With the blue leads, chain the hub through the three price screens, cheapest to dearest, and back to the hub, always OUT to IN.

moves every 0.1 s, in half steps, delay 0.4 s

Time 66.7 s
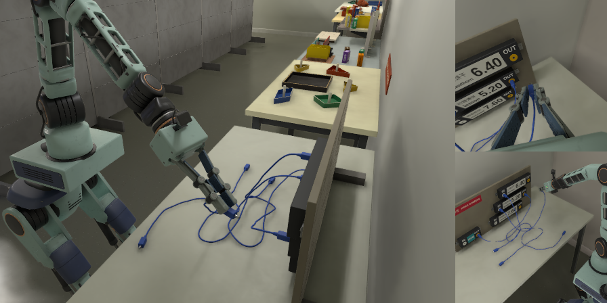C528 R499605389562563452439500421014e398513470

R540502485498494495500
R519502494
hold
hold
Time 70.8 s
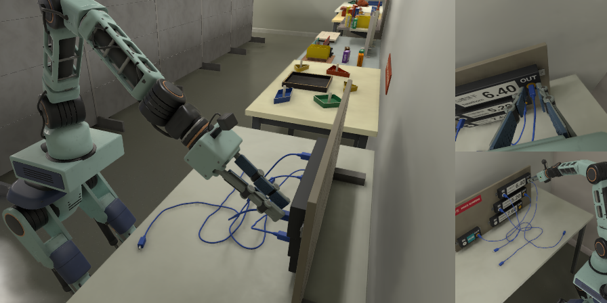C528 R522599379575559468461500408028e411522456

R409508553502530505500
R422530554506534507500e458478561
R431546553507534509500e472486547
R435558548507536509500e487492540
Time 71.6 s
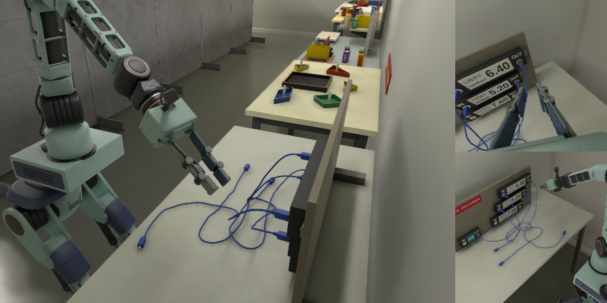C528 R491598396561560448435500424028e389509479

R446560546505538504500
R448560547505538504500
R446560548507540505500
R446560548509538504500
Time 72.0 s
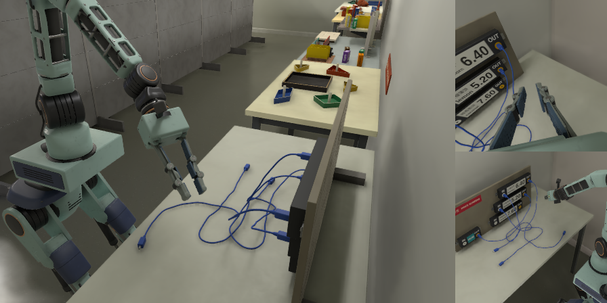C528 R479610407542565437417500444028e389509484

R444558545512536502500
R444558545516534504500
R444560545522532504500
R443560545525530503500
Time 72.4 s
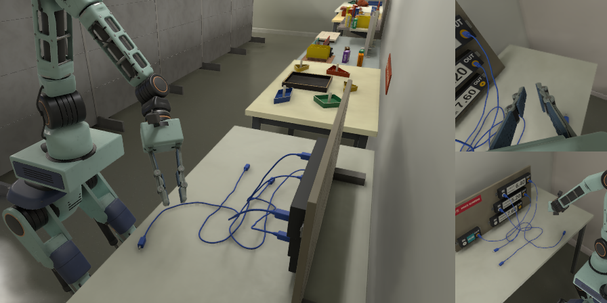C528 R467623417522568430405499470028e394510481

R444556541525526501500
R456542531522516500500
R471528519515506499500
R485514511
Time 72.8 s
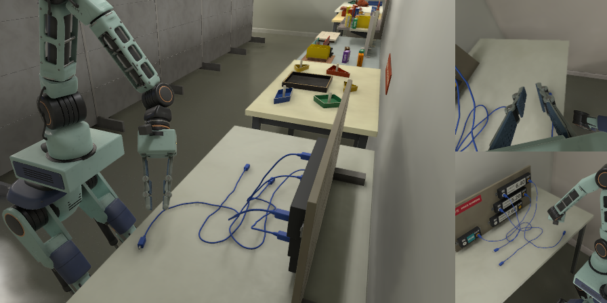C528 R455635428503576435400499495028e400512478

R494504504504500501500
hold
hold
hold
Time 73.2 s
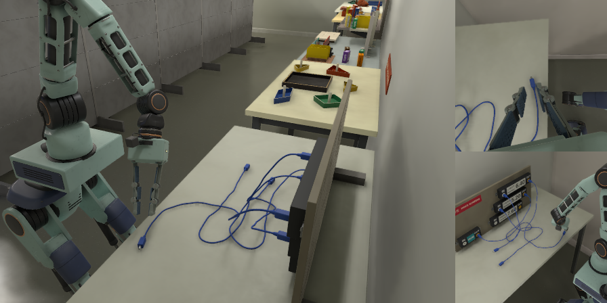C528 R445645435495585447400499508028e400512477

hold
hold
R501512492496500499500
R501526481492500499500
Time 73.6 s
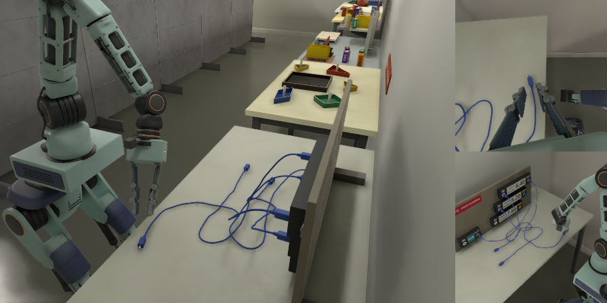C528 R445645435495585448400499508028e400512477

R501538475489502500500e549524456
R502544471489502502500
R500546472491500501500
R500542477
R499528485
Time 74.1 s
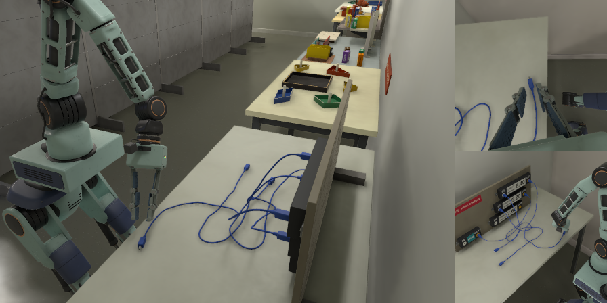C528 R445649432495583445400499508028e403513475

R499516491
hold
R500502500
hold
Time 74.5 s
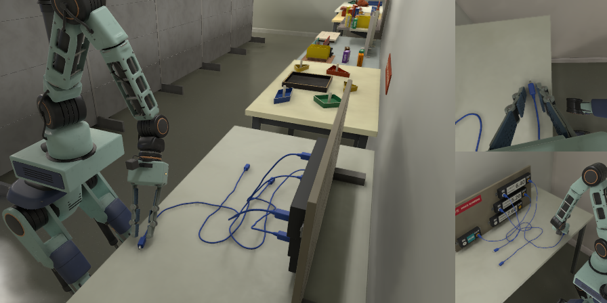C528 R445658427494580441400499509028e415520465

R500500500500500500486
hold
hold
hold
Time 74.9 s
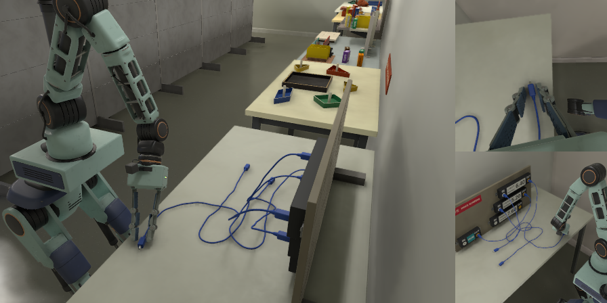C528 R445660426494580441400499509028e416522464

hold
hold
R500504500
R500508500
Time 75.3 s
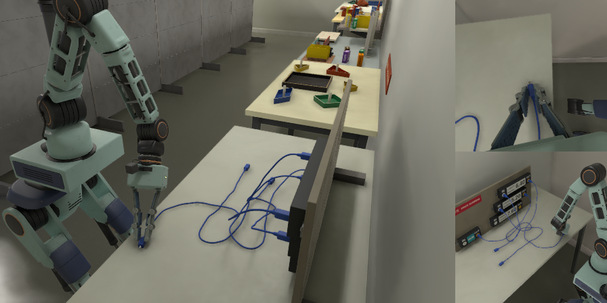C528 R445660426494580441400499509015e416522464

R500510500
hold
R500510500502500501493
R500510500502500501493
R500510500502500501493
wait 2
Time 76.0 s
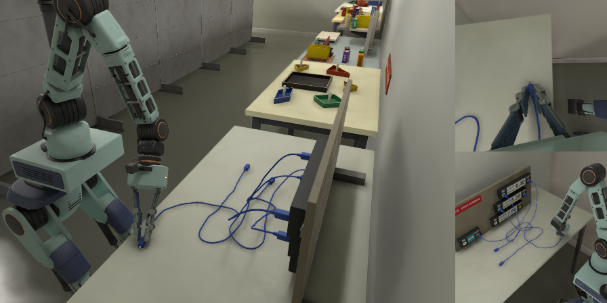C528 R445660426494580440400500509015e417522464

hold
hold
hold
R503488503500500500500
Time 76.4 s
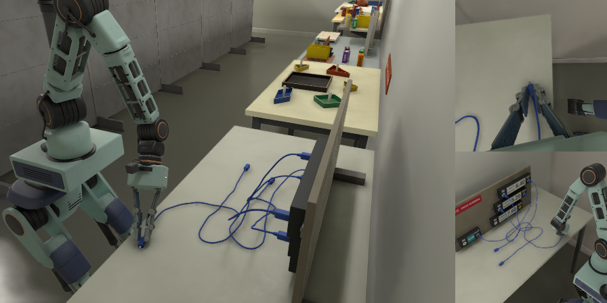C528 R445660426494580440400499509014e417522464

R509462505498500499500
R520430514496494500500
R536414524494488500500
R554420533494482500500
R570432541496478500500
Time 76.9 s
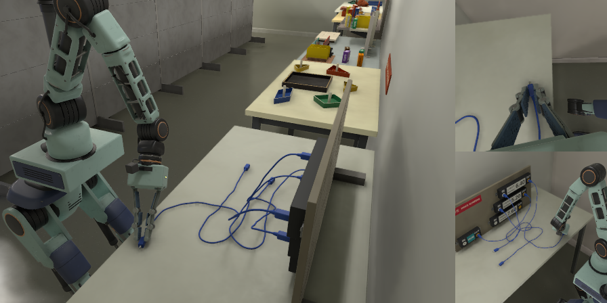C528 R445659426494580440400499509014e416521464

R578448549497474501500
R583456553500472500500
R587460552504470500500
R585462552506468500500
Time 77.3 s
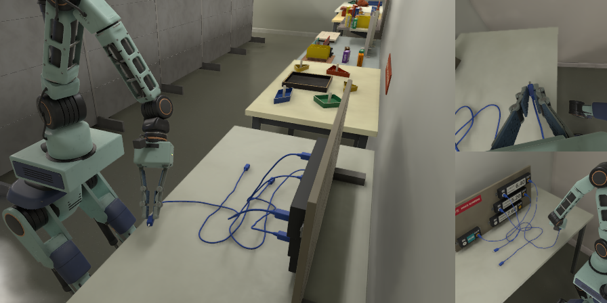C528 R453642431500578437400500500014e405514475

R587462552506466502500
R585462552506466502500
R587462552506464500500
R586462550506464500500
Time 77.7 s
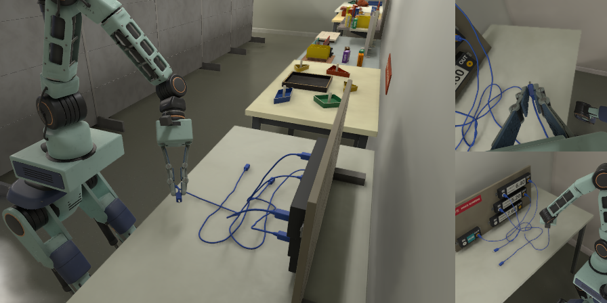C528 R470632442512578438402499480014e403512480

R589466548504464501500e518508481
R593470548502464501500
R597480543501464498500
R600488540499464497500
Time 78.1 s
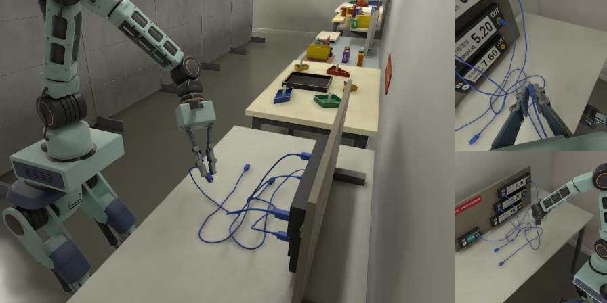C528 R489624453525581447410499456014e404512481

R601500532499466497500
R602516526500468496500
R597538509498470495500
R588556495498470495500
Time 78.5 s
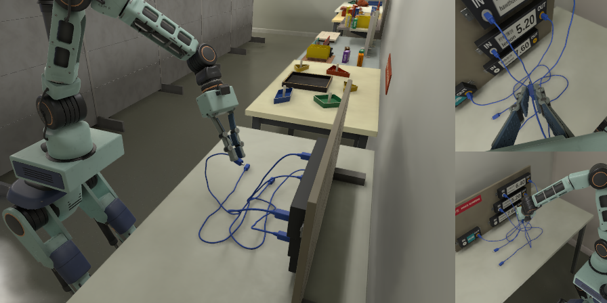C528 R509617463537582457425499434014e410515477

R574572479500472496500
R560580471500476496500
R551582466499482497500
R544578468501486498500
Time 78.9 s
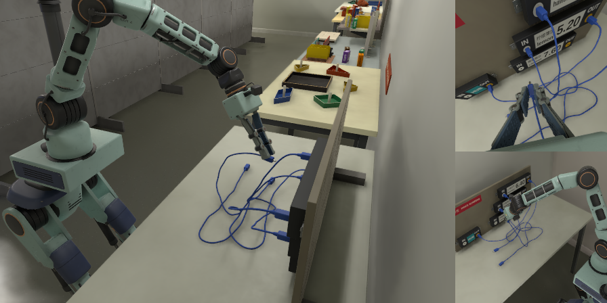C528 R531621469547581466443498418014e423523471

R531560475
R517538483500498500500
R507516494
R501506498
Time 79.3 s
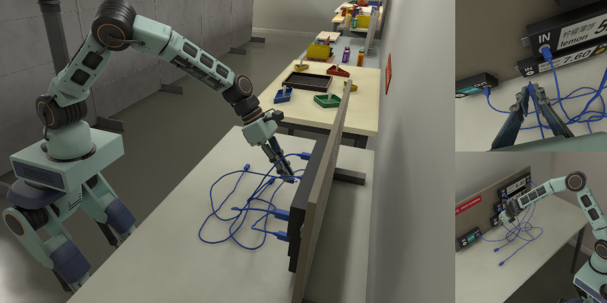C528 R546637463553581474458498409014e435535463

hold
hold
hold
hold
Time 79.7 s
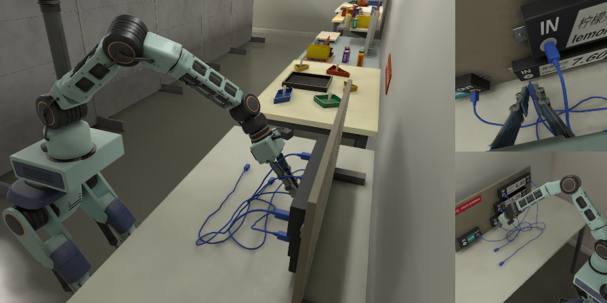C528 R550646460554581476462499408014e440542460

hold
hold
R505498498
R513498494501500498500
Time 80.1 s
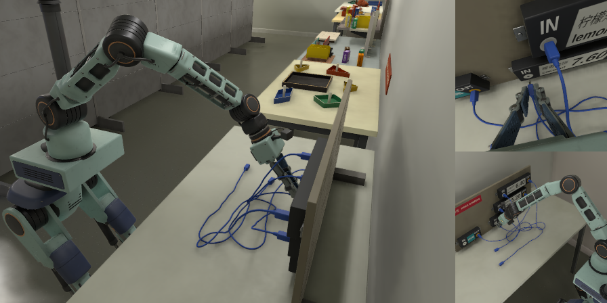C528 R550646459554581476461499408014e440542460

R515500495
R513502494
R512500496
R512498496
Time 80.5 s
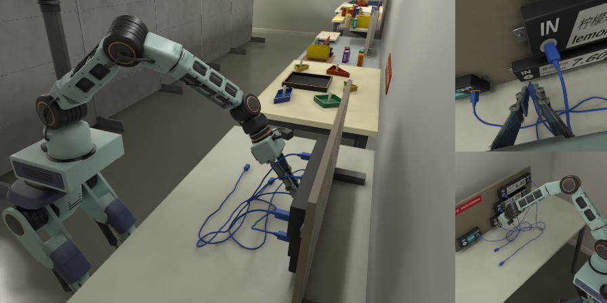C528 R551646459554581476461499408014e440542460

R515500495
R518500492
R521502491
R522502491
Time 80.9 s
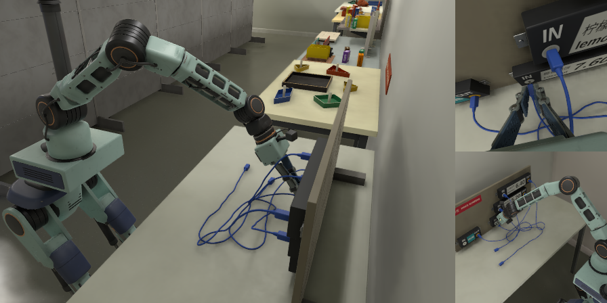C528 R554646458555580476461499408014e442544459

R522500491
R525502490
R528502489
hold
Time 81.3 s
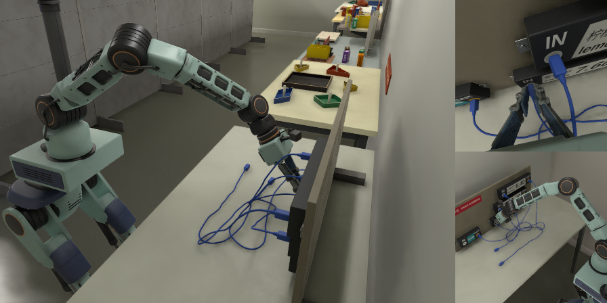C528 R556646457554581477461499408014e443546459

hold
R520502493
R512502496
R504500500
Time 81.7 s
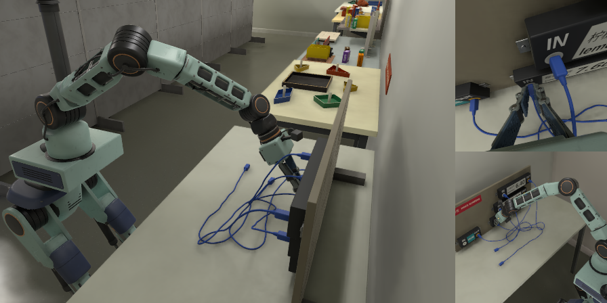C528 R556646457553582477462498408014e444547458

R497500501
R497500501
hold
R497498501
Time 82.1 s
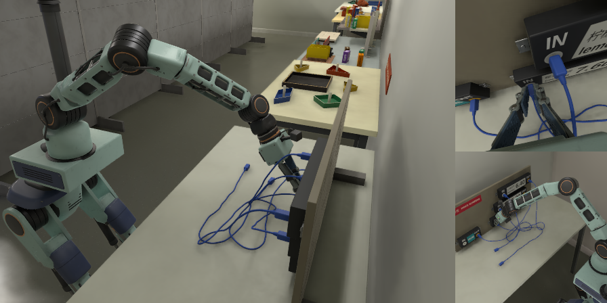C528 R556646457554581477461499408014e443546458

hold
hold
R499500502
R500500500500500500514
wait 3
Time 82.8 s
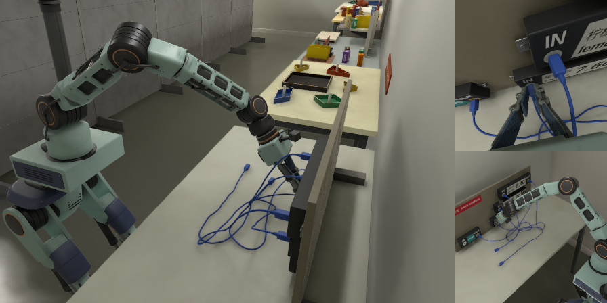C528 R556646457555580476461499408014e443545459

hold
hold
R482490508
R460480515500498500500
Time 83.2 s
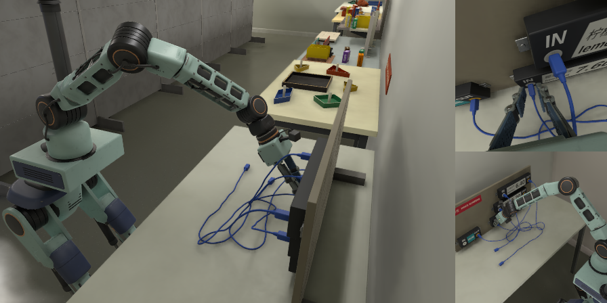C528 R556646457555580476461499408028e443545459

R443470521500484500500
R437470525499470497500
R439474526500464496500e436454482
R446482531500464496500e444464483
R454488530498464493500e453472489
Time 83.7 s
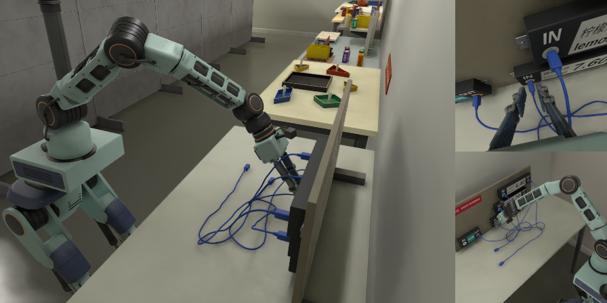C528 R552644459555580477462499407028e440541460

R460490532499464491500e459478491
R465494531501464492500e466484489
R468496533503464493500e474486495
R469498535502464494500e484482513
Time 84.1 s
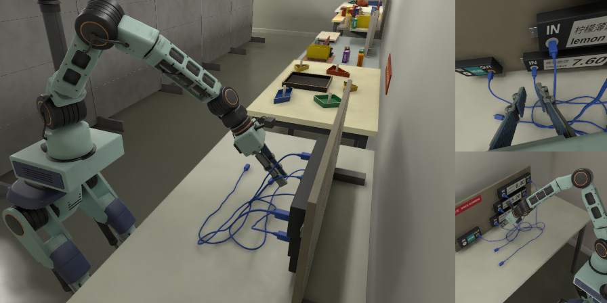C528 R539638465562578490485499401028e426531458

R471500538501464496500e493484525
R479500539501464496500e501490526
R477504538500462500500e507494522
R479502539499462502500e510498519
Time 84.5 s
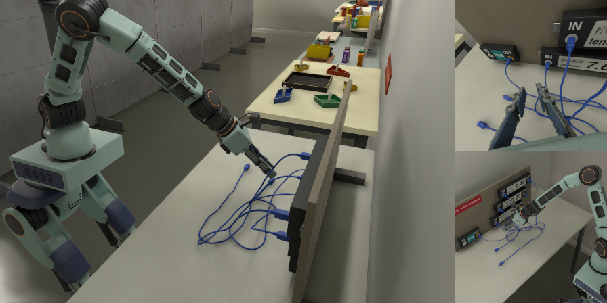C528 R531636472567574508513499401028e419526456

R480504542499462504500
R482508542499464504500
R483508540499464504500
R482510542499464504500
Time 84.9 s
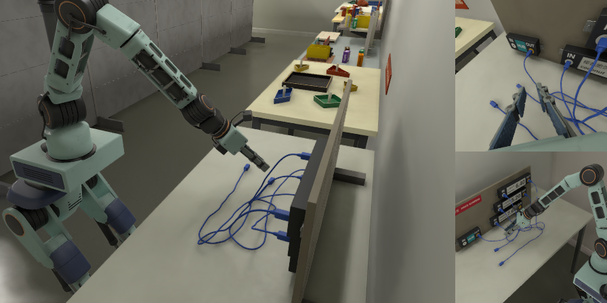C528 R526636480564572527539499408028e418524461

R482514542499464502500
R481520544500464500500
R479526543503464499500
R479534543505464498500
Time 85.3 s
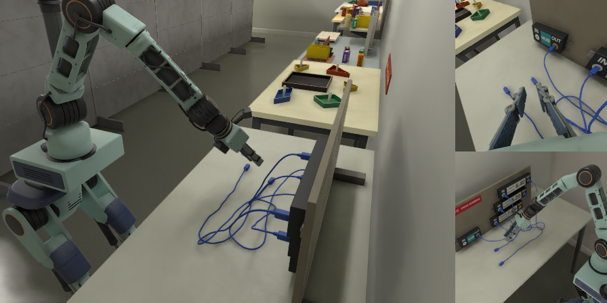C528 R521637489552574543564500423028e421525464

R478540541506468496500
R484536532506480496500
R488526521504492500500
R494514511502496501500
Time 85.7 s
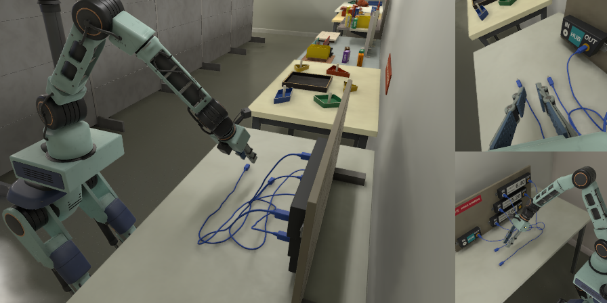C528 R517641499538574555582500443028e427529462

hold
R500500500
hold
hold
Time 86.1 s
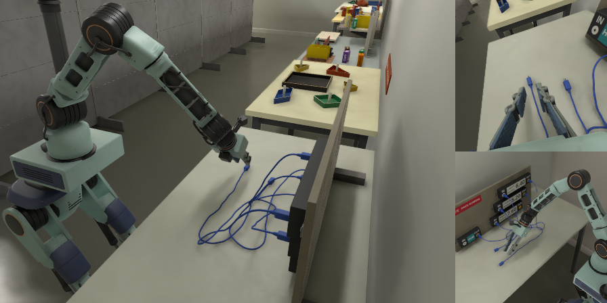C528 R513649506530571563590501457028e432535458

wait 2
R504508512
R510516525500498500500
R516526536498496499500
R517532541498494499500
R516534538
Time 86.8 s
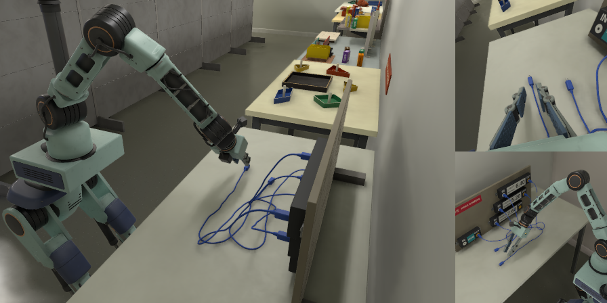C528 R513650506529571564591501458028e432536458

R512534530
R507526520
R505518508
hold
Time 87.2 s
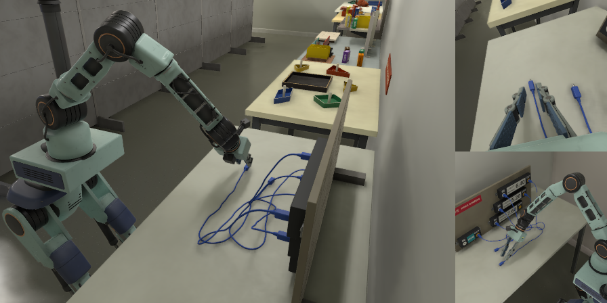C528 R516655514527572564592500460028e438540460

R500502500
R500500500500500500486
R500500500
hold
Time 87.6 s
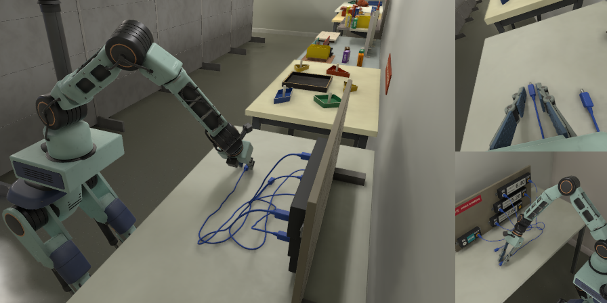C528 R518661518527572564592500461028e442545460

hold
hold
R500504500
R500508500
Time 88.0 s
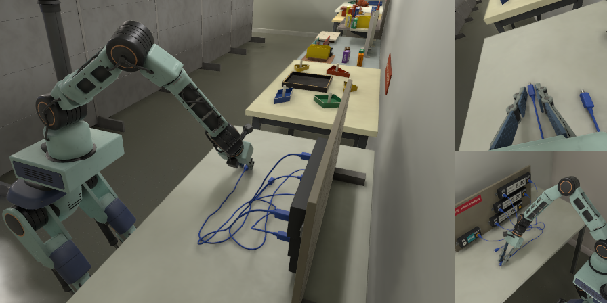C528 R518661518527572564592500461018e443545460

R500510500
hold
R500510500500500500493
R500510500500500500493
R500510500499500502493
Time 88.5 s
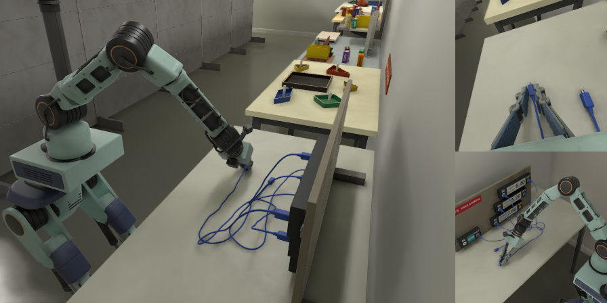C528 R518661518527572564592500461015e443545460

hold
hold
hold
hold
